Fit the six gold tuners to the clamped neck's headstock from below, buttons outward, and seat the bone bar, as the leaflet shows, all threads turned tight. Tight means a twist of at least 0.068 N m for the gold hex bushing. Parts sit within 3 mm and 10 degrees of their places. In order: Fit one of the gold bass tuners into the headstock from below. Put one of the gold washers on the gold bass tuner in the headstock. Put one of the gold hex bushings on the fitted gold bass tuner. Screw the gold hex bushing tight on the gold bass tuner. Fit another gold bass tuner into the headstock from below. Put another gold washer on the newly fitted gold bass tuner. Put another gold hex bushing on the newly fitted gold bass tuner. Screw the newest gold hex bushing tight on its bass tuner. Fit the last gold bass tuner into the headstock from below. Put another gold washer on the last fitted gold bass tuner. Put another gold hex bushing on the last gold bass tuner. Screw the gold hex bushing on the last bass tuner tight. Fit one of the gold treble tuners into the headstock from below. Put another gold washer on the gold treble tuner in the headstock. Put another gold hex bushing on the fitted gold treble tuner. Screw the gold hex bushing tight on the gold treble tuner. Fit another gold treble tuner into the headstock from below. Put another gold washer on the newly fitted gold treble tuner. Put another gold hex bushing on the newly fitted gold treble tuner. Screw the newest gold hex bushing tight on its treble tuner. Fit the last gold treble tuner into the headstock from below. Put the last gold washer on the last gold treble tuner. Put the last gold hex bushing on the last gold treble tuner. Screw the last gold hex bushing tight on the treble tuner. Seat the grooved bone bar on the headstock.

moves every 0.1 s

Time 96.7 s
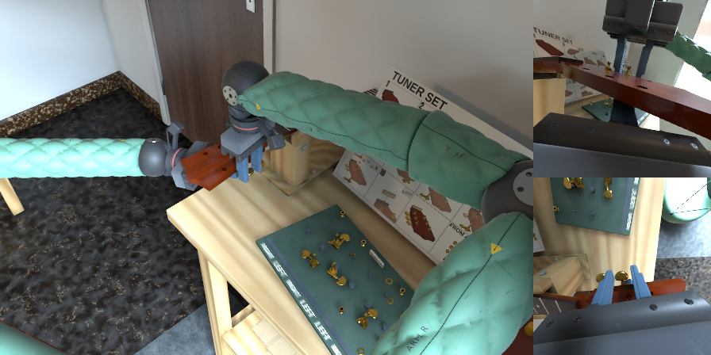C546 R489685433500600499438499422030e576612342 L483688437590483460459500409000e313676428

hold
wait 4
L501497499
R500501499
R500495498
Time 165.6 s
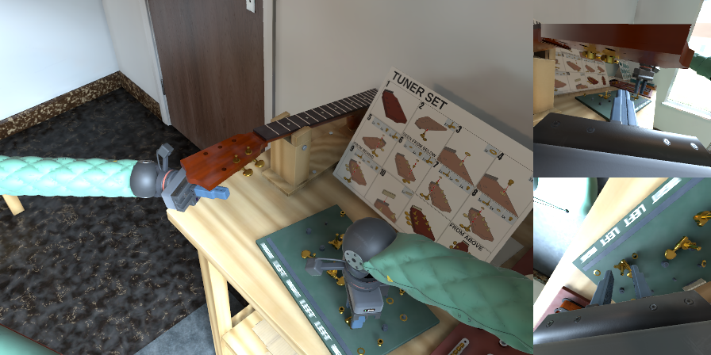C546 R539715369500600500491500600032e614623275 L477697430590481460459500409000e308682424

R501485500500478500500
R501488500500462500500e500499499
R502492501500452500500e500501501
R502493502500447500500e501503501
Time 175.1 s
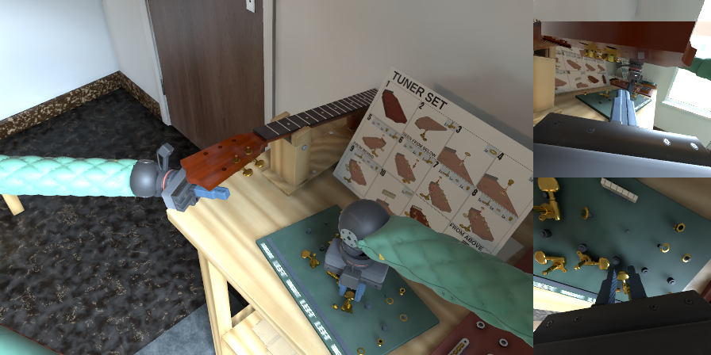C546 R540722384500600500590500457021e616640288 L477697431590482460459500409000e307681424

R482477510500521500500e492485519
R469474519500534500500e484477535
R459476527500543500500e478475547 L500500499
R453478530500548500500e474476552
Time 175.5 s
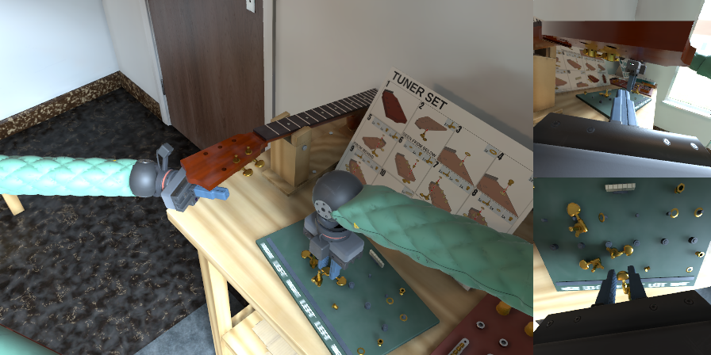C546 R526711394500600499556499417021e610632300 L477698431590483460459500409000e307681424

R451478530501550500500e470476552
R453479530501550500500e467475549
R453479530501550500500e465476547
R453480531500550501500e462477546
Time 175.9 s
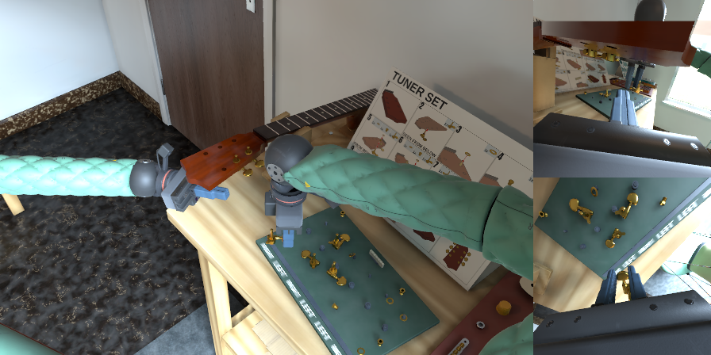C546 R506702407501600500487500401021e597621320 L477698431590483460459500409000e307681424

R452480532500550501500e459476544
R453481532501549500500e457475541
R455481531501547500500e456476538
R466486526501532500500
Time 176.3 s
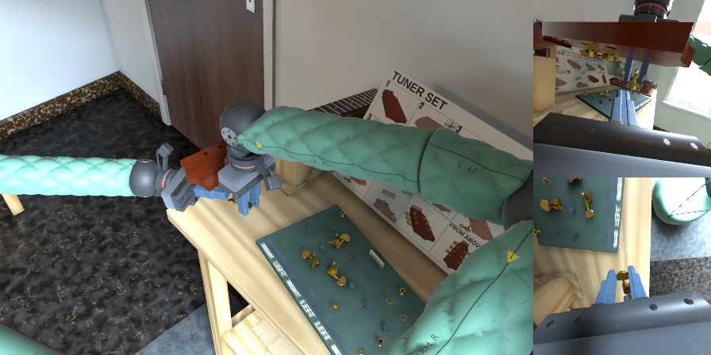C546 R487694420500600500428500430021e580609337 L477697431590483460459500409000e307681424

R480492520501515500500
R492497512
R496499506
R498500502
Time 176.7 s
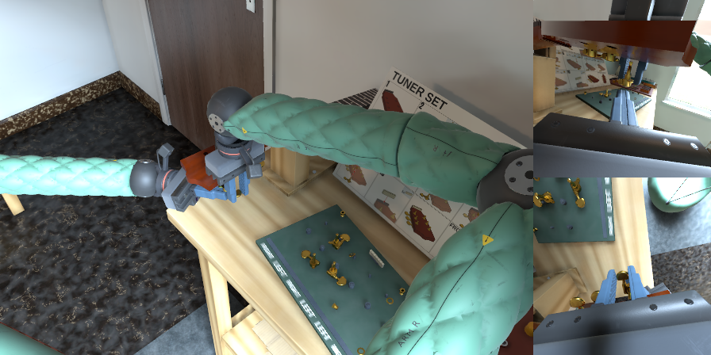C546 R483693425500600500424500435021e573607342 L477698431590483460459500409000e308681424

R499500500
hold
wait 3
R501500498 L501500498
L502500498
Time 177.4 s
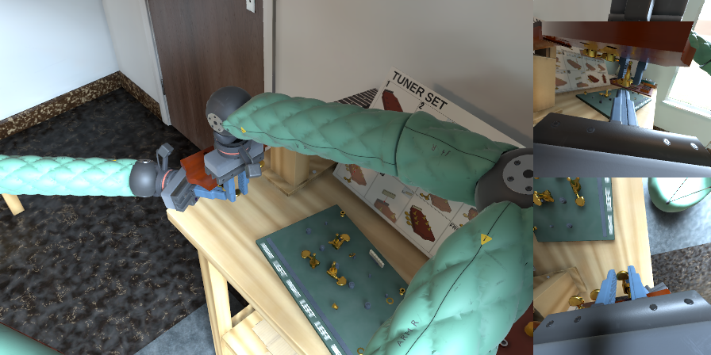C546 R483693425500600500424500435021e573608343 L477698431590483460459500409000e307681424

R501500498
hold
hold
R501498498 L500497499
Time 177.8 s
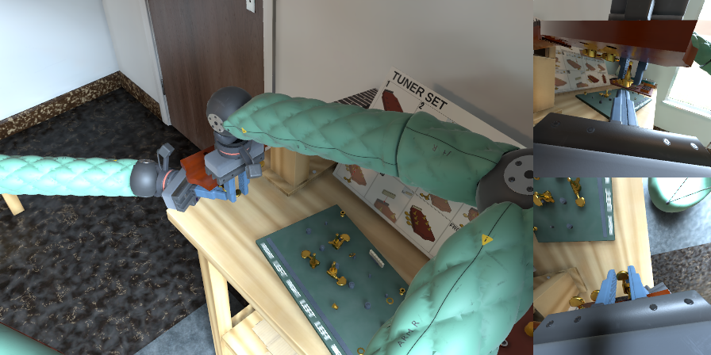C546 R483693425500600500424500435021e573608342 L477697431590483460459500409000e308681424

R501496498 L500494499500499500500
R500493499 L500490498
R500491499500499500500 L500488498
R501490500500494500500 L500487499
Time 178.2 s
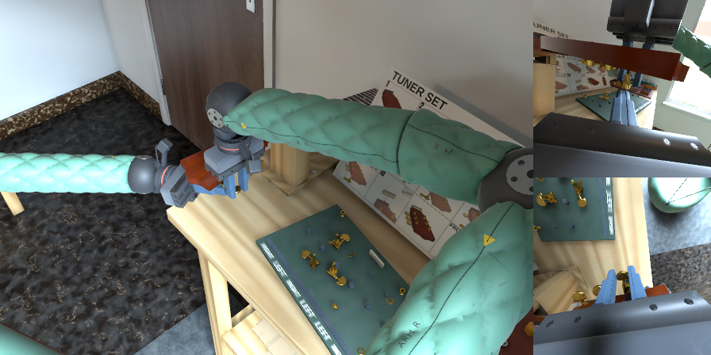C546 R483689425500600500425500434021e573607342 L477693430590483461460500408000e307680424

R503490502500488500500 L501488499
R503492502500488500500 L501490499
R502493501500491500500 L501492499
R501496500500495500500 L500495499
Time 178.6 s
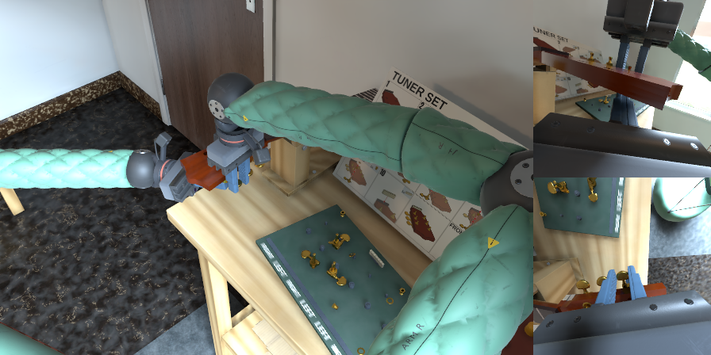C546 R484686426500600500436500424021e574607341 L477689431590483461460500408000e306678424

hold
hold
hold
R501500498 L501498498
R501498498 L501496498
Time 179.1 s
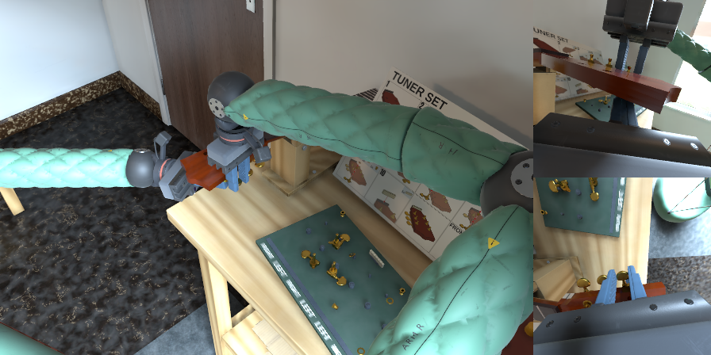C546 R484686427500600500436500423021e574607341 L477689431590483461460500408000e306678424

R501497498 L500495498
R501498498 L500495499
R501499498
hold
L501497498
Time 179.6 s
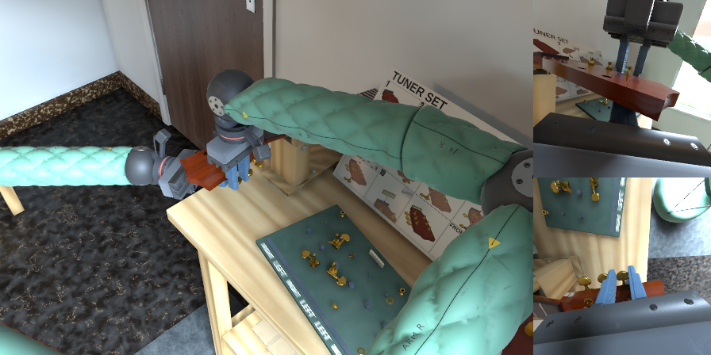C546 R484685427500600500436500423021e574607341 L477688431590483461460500408000e306677424

hold
hold
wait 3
R501501498500500500510 L500496498
R501501498500500500504
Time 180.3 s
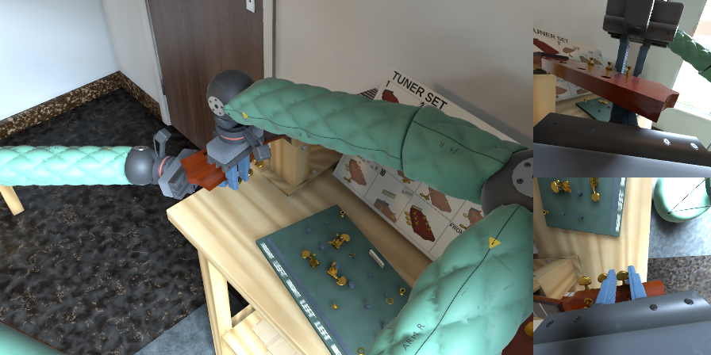C546 R484685427500600501436501423021e574607341 L477688431591484461460500408000e306677424

hold
hold
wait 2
R500501499 L501497498
R500501498500500500500
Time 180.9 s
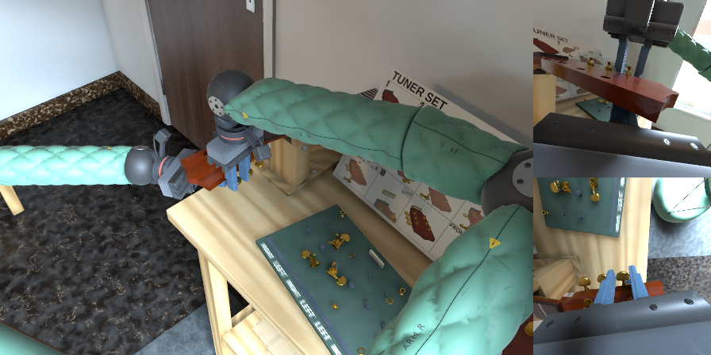C546 R484685426500600500436500423025e574607341 L477688431591484461460500408000e306677424

R500494498
R500483499e496494499
R507480491500496500500e504493491
R519489476500489500500e519500480
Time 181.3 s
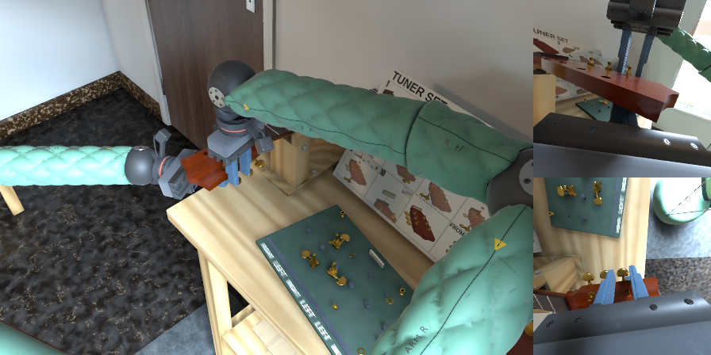C546 R485679424500600500440500420025e574604339 L477688431590484461460500408000e306677424

R531505461500482500500e534512471
R538517453500478500500e541520465
R541525450500476500500e543525460
R541528450500475500500e541527458
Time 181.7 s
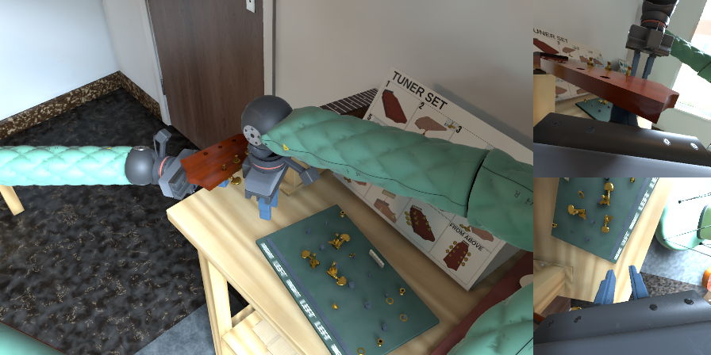C546 R499685408500600500463500407025e591610323 L477688430591484461460500408000e306677424

R540528450500475500500e539528456
R540529449500475500500e537529453
R540530450499475500500e534529451
R540531450499474500500e531530448
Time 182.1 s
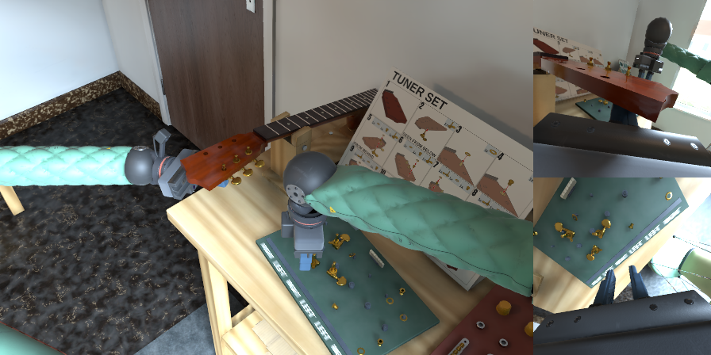C546 R517698385500600500504500400025e606622302 L477688430591484461460500408000e306677424

R539530451500475500500e527530446 L501497499
R541532450500475500500e526532440
R539531453500476500500e521531441
R537532454499476499500
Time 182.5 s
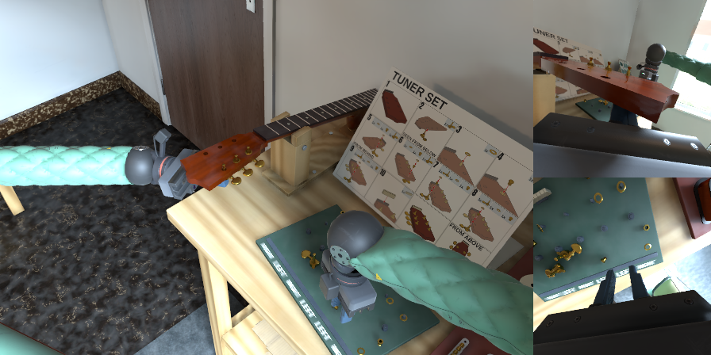C546 R534711365499600501539501408025e617634277 L477688430591484461460500408000e306677424

R529528463499480499500
R520522475500486500500
R511515486500492500500
R504507494
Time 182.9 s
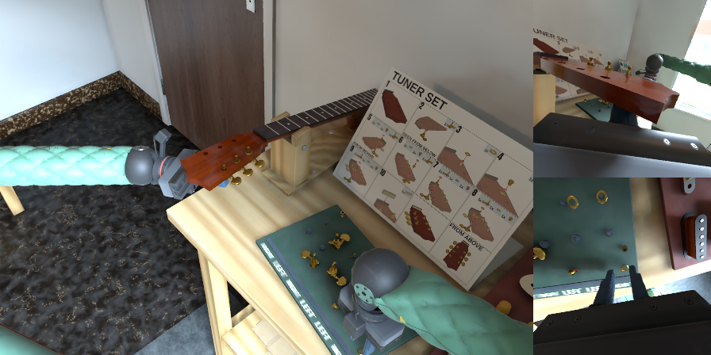C546 R541719356500600500555500416025e621643261 L477688430591484461460500408000e306677424

hold
hold
hold
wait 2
R498500500
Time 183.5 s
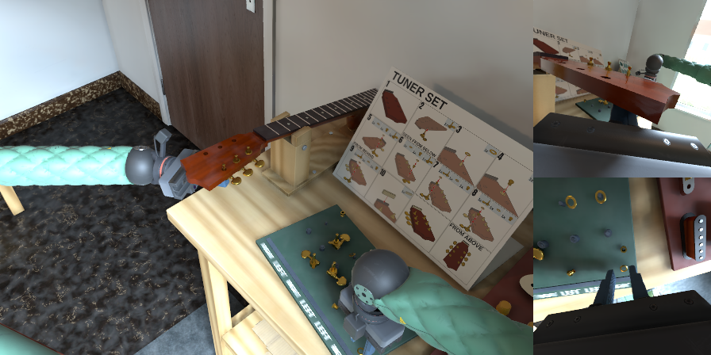C546 R541719356500600500555500416025e621644260 L477688430590484461460500408000e306677424

hold
hold
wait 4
R500502498500500500492
R500504498
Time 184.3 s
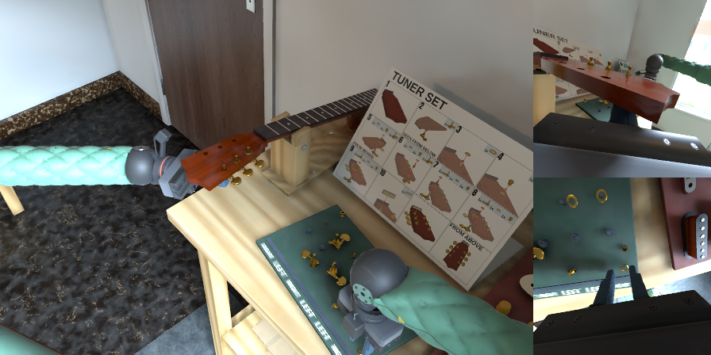C546 R541719356500600500555500416022e621643261 L477688431590484461460500408000e306677424

R500506498
R500508498
R499509498
R499508499e500499505
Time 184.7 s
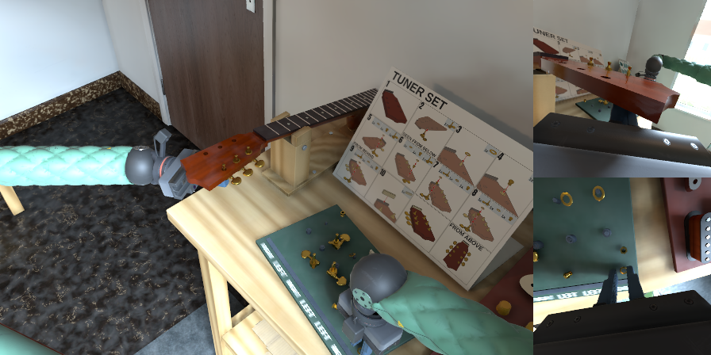C546 R541722356500600500555500416017e621645261 L477688431591484461460500408000e306677424

R500505499
R500503499
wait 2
R500502499
hold
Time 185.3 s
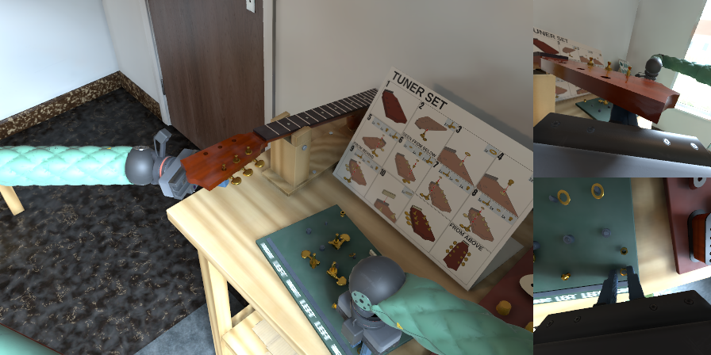C546 R541724356500600500555500416017e621644262 L477688431590484461460500408000e306677424

R500503498
hold
R501503497
hold
R501504497
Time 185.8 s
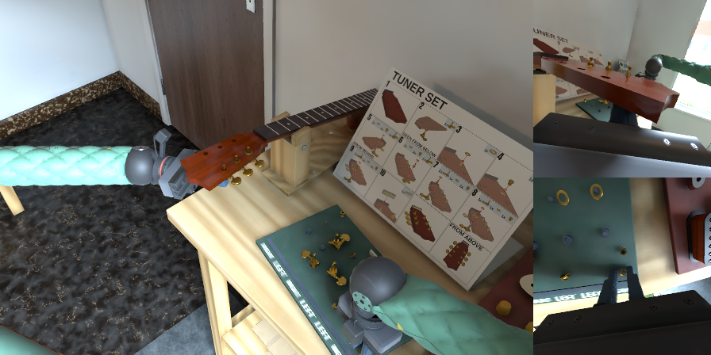C546 R541724356500600500555500416017e621645261 L477688431590484461460500408000e306677424

R501504497
R501504497
R501504497
R501504497
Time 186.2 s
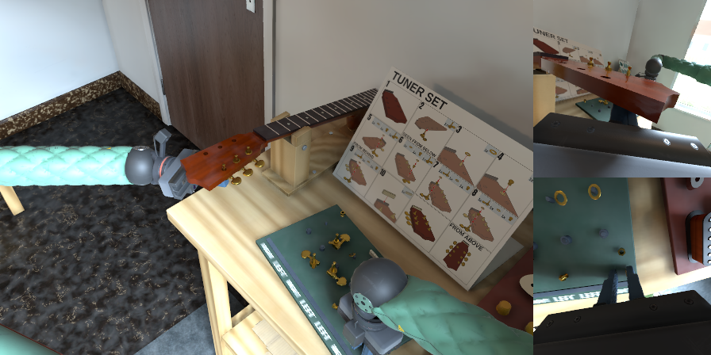C546 R541724355500600500555500416017e621645260 L477688431590484461460500408000e306677424

R501504497
hold
hold
hold
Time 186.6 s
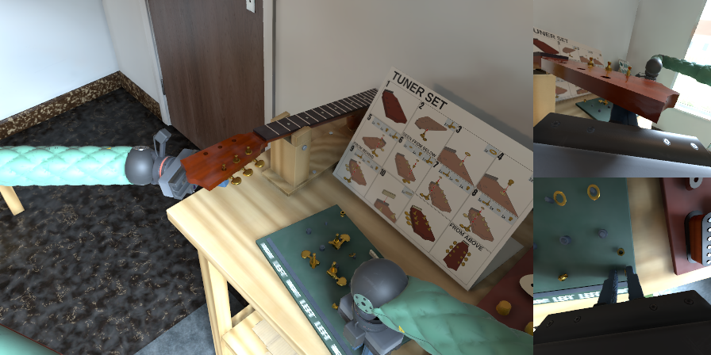C546 R542724355500600500555500416017e621645260 L477688431590484461460500408000e306677424

hold
R500501498
R500499499
L500496498
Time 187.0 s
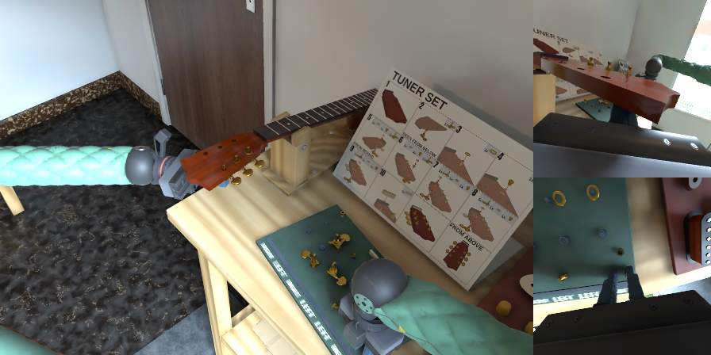C546 R542724355500600500555500416017e621645260 L477688431590484461460500408000e306677424

hold
hold
hold
R500500499500500500483 L500497499
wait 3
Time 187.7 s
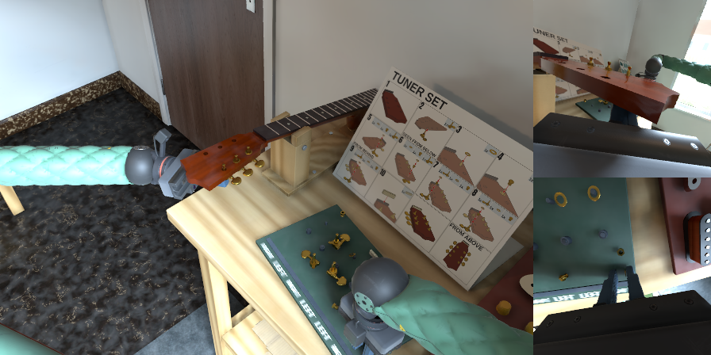C546 R542723355500600500555500416017e621645260 L477688431591484461460500408000e306677424

hold
hold
hold
hold
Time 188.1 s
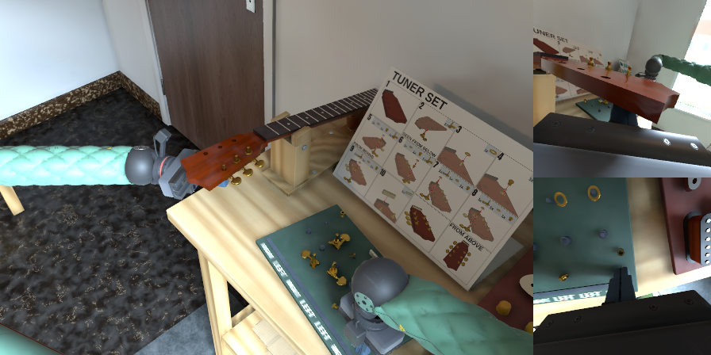C546 R542723355500600500555500416001e621645260 L477688431591484461460500408000e306677424

hold
hold
R499497499
R497493500
R488485507497502498500
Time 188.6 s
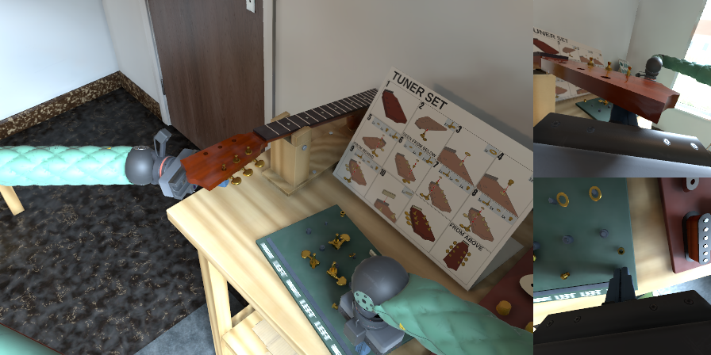C546 R541722355500600500555500416001e621644260 L477688431591484461460500408000e306677424

R478482514494505496500
R475494517494505496500e489481557
R480511513495504497500e490490548
R490515505497502498500
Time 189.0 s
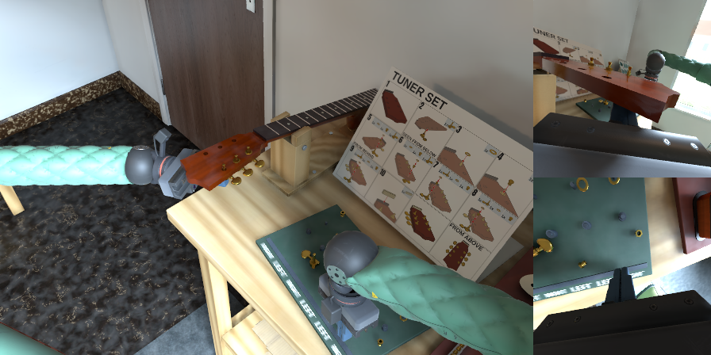C546 R533720361505600492549490413001e617638279 L477688431590484461460500408000e306677424

R496509500
R500504498
R500502498
hold
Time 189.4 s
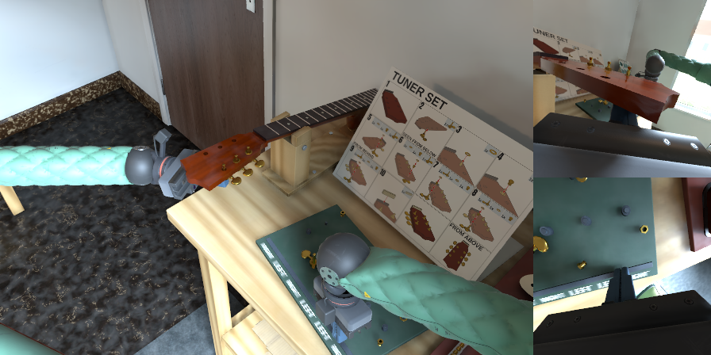C546 R532722361505599491548489413001e617638282 L477688430591484461460500408000e306677424

L500496499
R500500499500500500533
hold
L501497498
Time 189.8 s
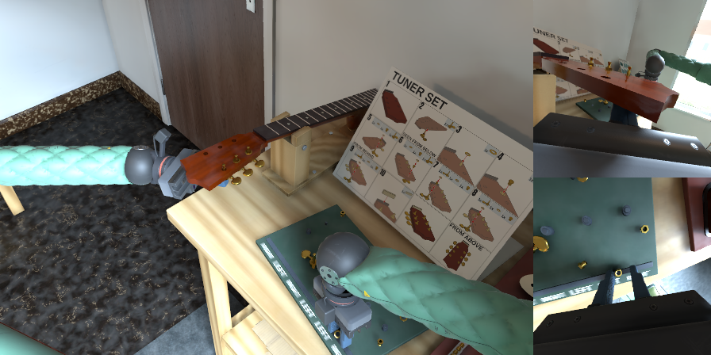C546 R532722362505599491548489413034e617638282 L477688431591484461460500408000e306677424

hold
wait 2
R500500499500501500500
R500500499501506500500
R500499500502513500500
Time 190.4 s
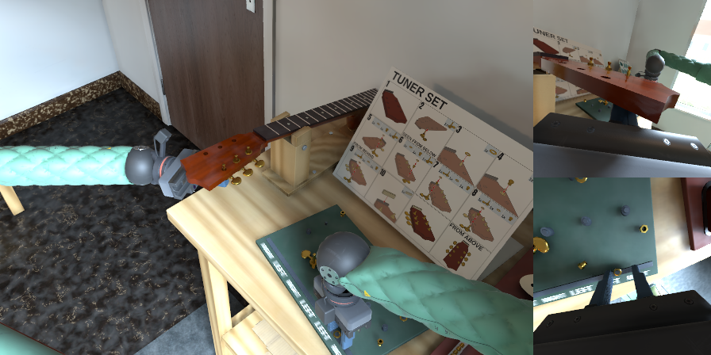C546 R532722362505599491546489412034e617638282 L477688431590484461460500408000e306677424

R499500500503526499500
R498500500504537498500e500499500
R498500500504544498500
R499500501504546499500e500498498
